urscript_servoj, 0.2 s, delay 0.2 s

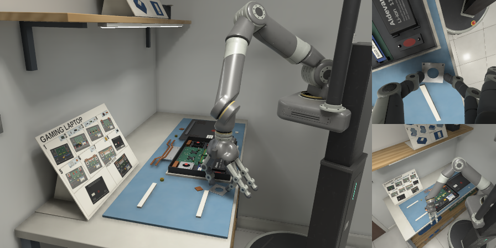R joints -49 53 35 106 -61 43 -83, 173 511 41, 0 0 -100, -99 -13 0, 45, tips 0 -35 176, 30 123 159, 0 33 178, -30 125 157. Torso joints 874. Base. Camera -390 1315 593, 64 -70 -32, -73 -68 2
servoj([-0.8594, 0.9282, 0.6152, 1.8577, -1.0655, 0.7496, -1.4499])
rq_move(180)
set_thumb([0.000, -0.035, 0.176])
set_index([0.030, 0.123, 0.159])
set_middle([0.000, 0.033, 0.178])
set_ring([-0.030, 0.125, 0.157])
set_torso([0.874])
set_base([0.000, 0.000, 0.0000])

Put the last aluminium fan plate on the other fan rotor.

servoj([-0.8684, 0.9459, 0.6023, 1.8507, -1.0747, 0.7352, -1.4357])
rq_move(181)
set_thumb([0.000, -0.033, 0.176])
set_index([0.030, 0.125, 0.157])
set_middle([0.000, 0.031, 0.178])
set_ring([-0.030, 0.124, 0.156])
set_base([0.000, 0.000, -0.0001])
